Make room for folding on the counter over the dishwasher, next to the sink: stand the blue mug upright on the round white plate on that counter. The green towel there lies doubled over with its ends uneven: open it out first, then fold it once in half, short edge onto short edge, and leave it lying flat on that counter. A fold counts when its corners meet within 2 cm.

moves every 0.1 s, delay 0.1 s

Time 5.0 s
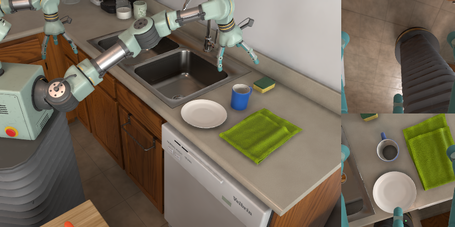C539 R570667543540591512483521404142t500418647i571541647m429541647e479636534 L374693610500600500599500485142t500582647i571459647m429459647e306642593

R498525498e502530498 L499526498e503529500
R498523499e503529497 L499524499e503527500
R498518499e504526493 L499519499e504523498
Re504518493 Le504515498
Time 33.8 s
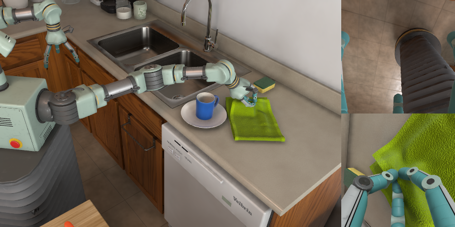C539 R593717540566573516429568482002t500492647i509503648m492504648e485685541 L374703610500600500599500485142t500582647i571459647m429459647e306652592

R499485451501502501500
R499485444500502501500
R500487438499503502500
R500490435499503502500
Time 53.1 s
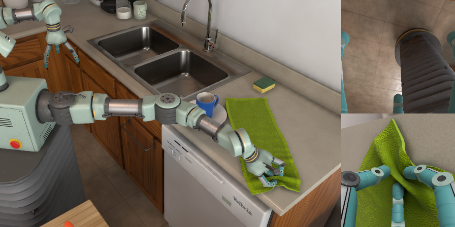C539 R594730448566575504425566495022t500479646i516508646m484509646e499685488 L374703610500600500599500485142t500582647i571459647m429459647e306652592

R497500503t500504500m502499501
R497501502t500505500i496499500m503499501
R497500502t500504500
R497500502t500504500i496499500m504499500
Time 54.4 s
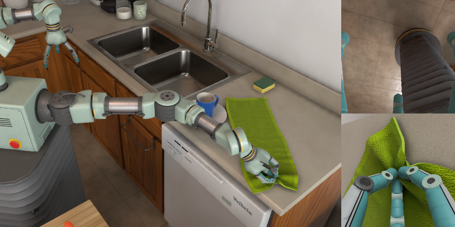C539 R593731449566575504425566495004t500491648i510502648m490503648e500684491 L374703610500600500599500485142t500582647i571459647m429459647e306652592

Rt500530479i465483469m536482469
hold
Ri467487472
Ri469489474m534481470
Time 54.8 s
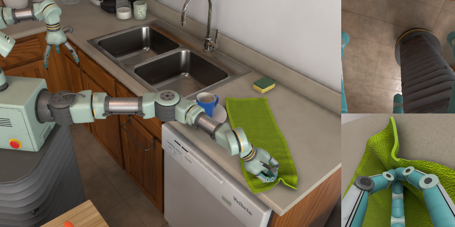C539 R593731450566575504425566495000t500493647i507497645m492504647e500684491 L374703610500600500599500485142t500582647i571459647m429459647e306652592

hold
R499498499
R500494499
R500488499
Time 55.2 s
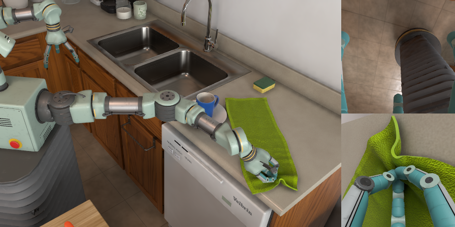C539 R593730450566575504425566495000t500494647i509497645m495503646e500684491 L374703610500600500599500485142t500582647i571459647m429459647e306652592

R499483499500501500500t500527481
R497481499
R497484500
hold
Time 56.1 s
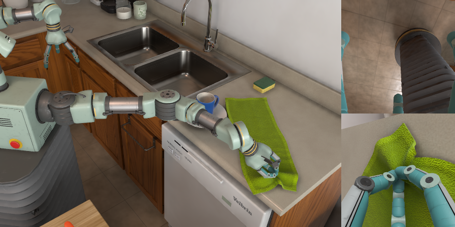C539 R593725450566575503425566496000t500494647i509497645m495503646e500683492 L374703610500600500599500485142t500582647i571459647m429459647e306652592

R499493516501500500500
R499489528
R500487536
R499486541
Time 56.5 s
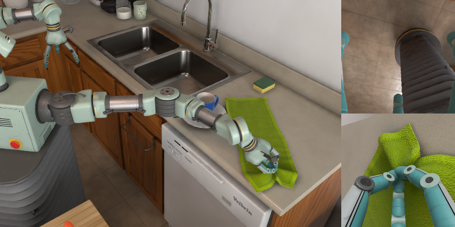C539 R593722457566575504425566496000t500494647i509497645m495503646e499683498 L374703610500600500599500485142t500582647i571459647m429459647e306652592

R499486544
R498488546500499500500
R498490549500498499500
R497492552
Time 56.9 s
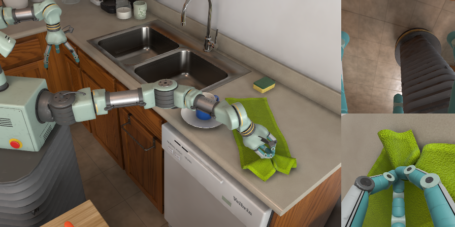C539 R594719472566575504425566496000t500494647i509497645m495503646e498681510 L374703610500600500599500485142t500582647i571459647m429459647e306652592

R496494554500498499500
R495495555500498499500
R495496555500498499500
R496497555501498499500
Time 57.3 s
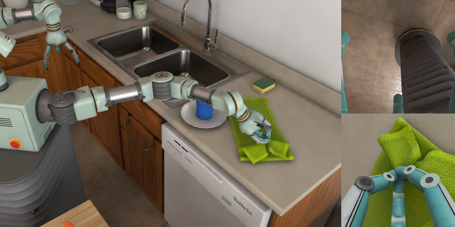C539 R593718490567574506426567494000t500494647i509497645m495503646e494682523 L374703610500600500599500485142t500582647i571459647m429459647e306652592

R497498556
R497498555501499499500
R497498556500499499500
R497498556500499499500
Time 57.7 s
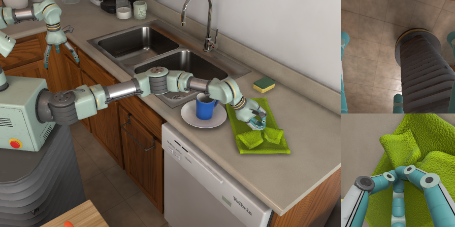C539 R593717509568573507427568493000t500494647i509497645m495503646e490683533 L374703610500600500599500485142t500582647i571459647m429459647e306652592

R498498555500499499500
R498499551500499499500
R498498545500499499500
R498498537
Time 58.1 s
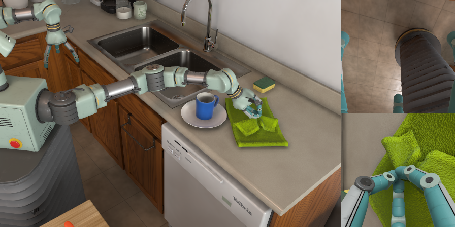C539 R594718526568573508428569492000t500494647i509497645m495503646e486685539 L374703610500600500599500485142t500582647i571459647m429459647e306652592

R498498528500499499500
R498498517
hold
hold
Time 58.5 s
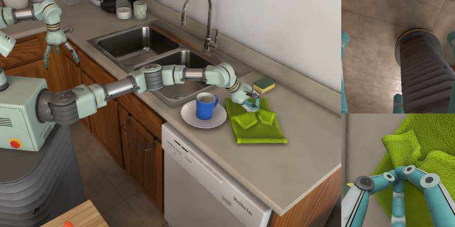C539 R594718534569572508428569492000t500494647i509497645m495503646e485685541 L374703610500600500599500485142t500582647i571459647m429459647e306652592

hold
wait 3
R497501507
R496504517
R495508527
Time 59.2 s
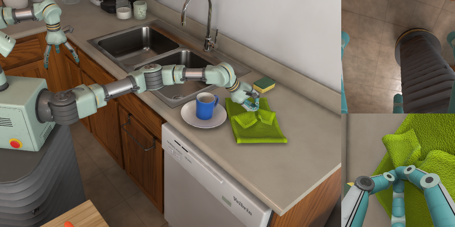C539 R593718536569572508428569492000t500494647i509497645m495503646e484686542 L374703610500600500599500485142t500582647i571459647m429459647e306652592

R496510532
R496512533
R497513530
R498515522
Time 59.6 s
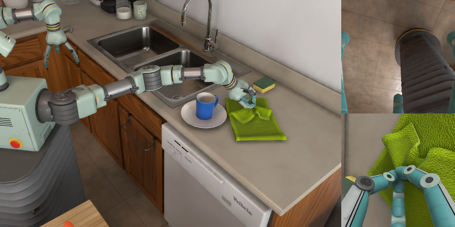C539 R593723546569572508428569492000t500494647i509497645m495503646e483689544 L374703610500600500599500485142t500582647i571459647m429459647e306652592

R498515515501499500500
R498511508
hold
hold
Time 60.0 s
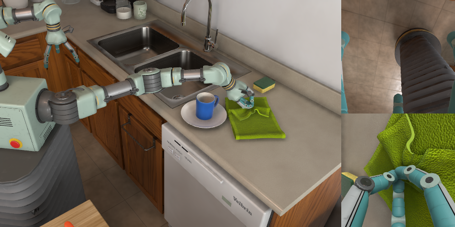C539 R593727551568572509428569492000t500494647i509497645m495503646e482692544 L374703610500600500599500485142t500582647i571459647m429459647e306652592

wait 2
Rt500526482i467488474m530482472
Rt500516488i476493483m520488482
Rt500496497i496505496m500499495
Rt500483500i512514501m484508500
Ri515516502m482510501
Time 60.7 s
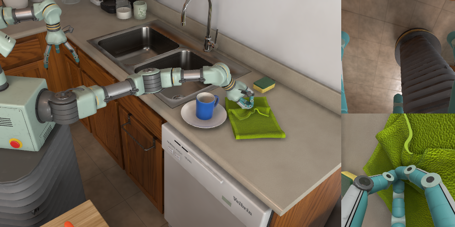C539 R593727551568572509428569492002t500491645i510498644m494504645e482692544 L374703610500600500599500485142t500582647i571459647m429459647e306652592

Rt500486501i515515503m483510502
Ri507506501m492504501
Rt500497500m498501501
hold
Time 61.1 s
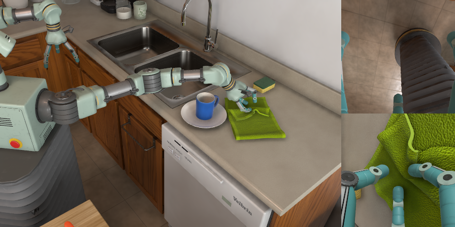C539 R593727551568572509428569492037t500474646i523513646m477513647e482692544 L374703610500600500599500485142t500582647i571459647m429459647e306652592

Ri501501501
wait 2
R498497498i500501501
R498490497
R498483495500500499500m501499499
R499477491t500504499i495497498m507496498
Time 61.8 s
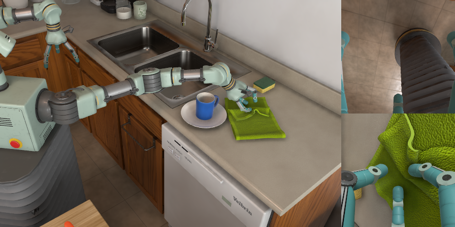C539 R593725550569572509428569491036t500474646i523514647m477513647e482691545 L374703610500600500599500485142t500582647i571459647m429459647e306652592

R500478486500500498500t500502500i498498499m502499499
R502483476500500497500t500504499i493495497m506497498
R503489466500500496500t500500501i501500501m499501501
R504494459500500495500m498501501
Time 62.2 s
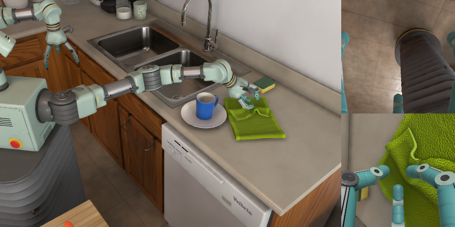C539 R594720544571570509430571491026t500478646i518510645m482510645e483688544 L374703610500600500599500485142t500582647i571459647m429459647e306652592

R505497455501500494500
R505499455501500494500t500499500
R505501457501500494500
R503508466
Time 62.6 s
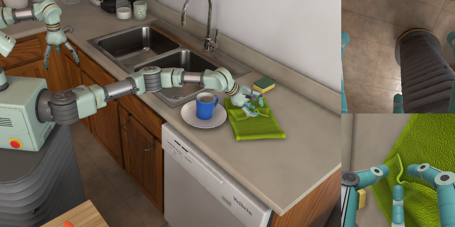C539 R596720530575566510435576492031t500476647i520512647m479512646e484689542 L374703610500600500599500485142t500582647i571459647m429459647e306652592

R502516478
R500519495
R499517509
R498511521
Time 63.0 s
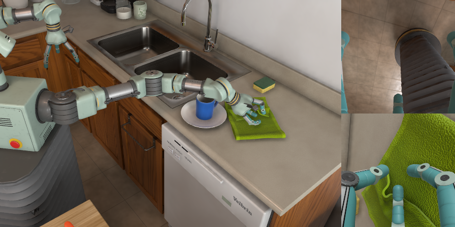C539 R597725526576564510436577492032t500476647i520512647m479512646e485693541 L374703610500600500599500485142t500582647i571459647m429459647e306652592

R498505528
R498501532
R498499533
R498499532
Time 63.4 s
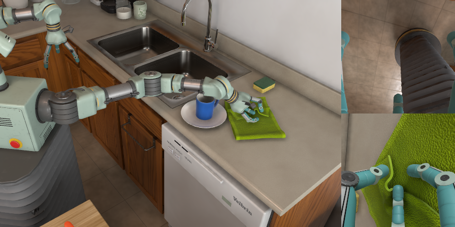C539 R597727536576564510436577492032t500476647i520512647m479512646e483695543 L374703610500600500599500485142t500582647i571459647m429459647e306652592

R498499530501499500500
R498499525504499500500
R498499519509500501500
R499500511512500501500
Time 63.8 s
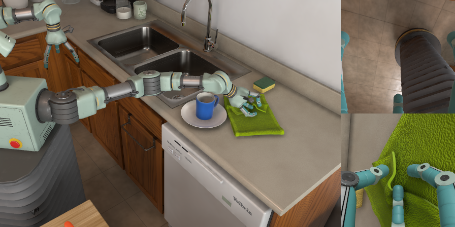C539 R597727545576564513436577494032t500476647i521511647m479512646e482694545 L374703610500600500599500485142t500582647i571459647m429459647e306652592

R499500504512500501500t500498500i503502500m497502501
R499499500508500501500
R499498501t500497500i504503500m496503500
R499498502t500496500i505505500m496502500
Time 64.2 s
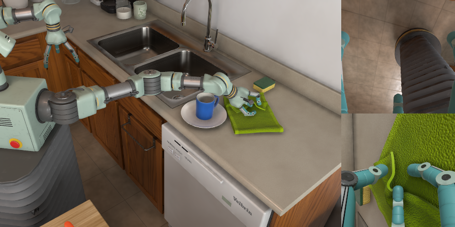C539 R597728547575563519435576502036t500474647i523511646m477513647e483693544 L374703610500600500599500485142t500582647i571459647m429459647e306652592

R499498503499500500500i505505500
R499497503t500496500i507507500m496502500
R499497503t500496500i507507501m497502500
R499497503499500500500t500495500i508508501m496503500
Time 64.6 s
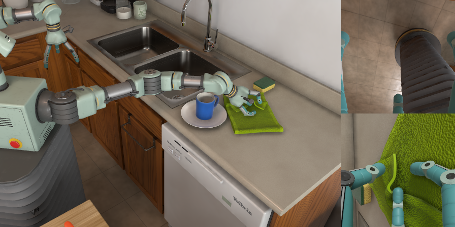C539 R597727548575563518435576502047t500469647i528514646m473515647e483693544 L374703610500600500599500485142t500582647i571459647m429459647e306652592

R499497502i507508501
R499497502499500500500t500496500i508509501m495503500
R500497502499500499500t500496500i508509501
R500497502t500495500i509510500m495503500
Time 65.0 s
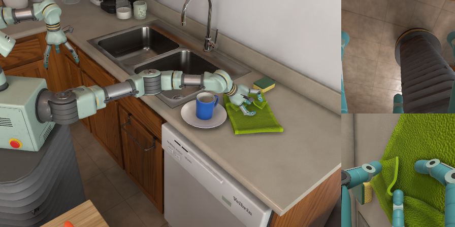C539 R597727549575564518435576500058t500463647i533518646m469518647e483693544 L374703610500600500599500485142t500582647i571459647m429459647e306652592

R500497502
R499497502499500500500t500495500i509510500m496502500
R499498502t500496500i509510501m496502500
R499498502t500495500i510510500m495503500
